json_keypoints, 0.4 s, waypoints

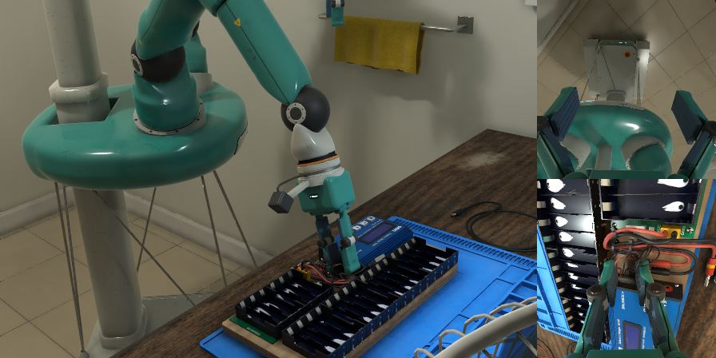R 369 -663 46, 18 -30 -94, -69 64 -34, 20. L 435 -63 290, 0 0 -100, 0 -100 0, 96. Camera 264 -1489 559, 0 91 -41, 100 -3 -6
{"right": {"points": [347.2, -626.4, 158.3, 382.7, -675.5, 52.9, 355.4, -650.2, 39.3]}, "left": {"points": [434.8, -62.1, 409.9, 434.7, -120.5, 290.1, 434.7, -4.5, 289.8]}}

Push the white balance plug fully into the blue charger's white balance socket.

{"right": {"points": [348.5, -624.5, 158.5, 387.7, -679.5, 55.6, 349.8, -644.7, 37.1]}, "left": {"points": [434.2, -62.4, 410.1, 434.2, -120.7, 290.3, 434.2, -4.7, 289.9]}}
